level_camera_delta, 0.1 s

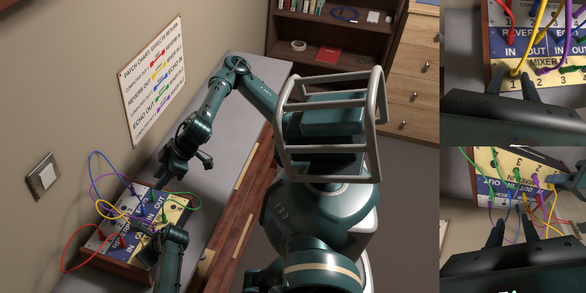R -180 850 753, -56 82 -9, 15 0 -99, 36. L -213 986 607, -46 82 34, 60 0 80, 36. Base. Camera 1078, 0 69 72, 100 1 0

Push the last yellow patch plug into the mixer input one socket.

R513494495 L509484494 B500500500
